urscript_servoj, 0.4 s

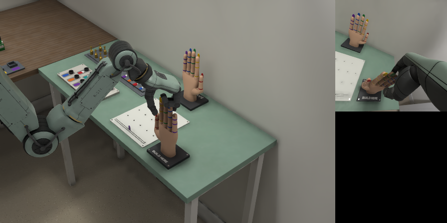R joints 2 15 119 -3 -96 3, 621 -8 203, 2 -1 -100, 99 -11 2, 27, tips 19 24 148, 20 88 150, 8 52 84, -13 48 79. Torso joints 651. Base. Camera 159 -1067 1066, 32 73 -60, 91 -41 0
servoj([0.0265, 0.2651, 2.0795, -0.0577, -1.6809, 0.0498])
rq_move(196)
set_thumb([0.019, 0.024, 0.148])
set_index([0.020, 0.088, 0.150])
set_middle([0.008, 0.052, 0.084])
set_ring([-0.013, 0.048, 0.079])
set_torso([0.651])
set_base([0.000, 0.000, 0.0000])

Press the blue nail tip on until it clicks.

servoj([0.0324, 0.3062, 2.0963, -0.0458, -1.7607, 0.0478])
set_middle([0.008, 0.053, 0.095])
set_ring([-0.013, 0.049, 0.079])
set_base([0.000, 0.000, 0.0003])
